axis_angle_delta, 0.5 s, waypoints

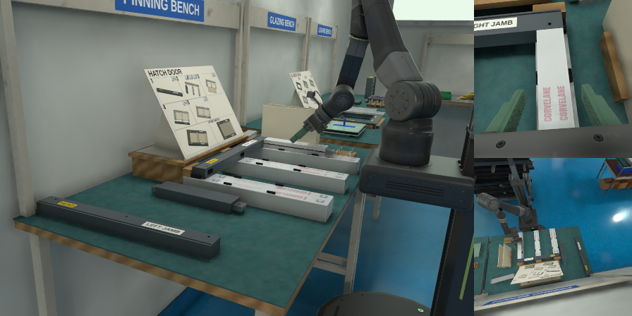R 437 -130 881, 69 -2 -72, -2 -100 0, 70. Base. Camera 55 1272 1202, 39 -88 -28, -91 -42 4

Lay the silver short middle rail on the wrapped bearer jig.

position: -1.1 6.5 3.2; gripper: 7.9
base: 0.0 0.0 0.0
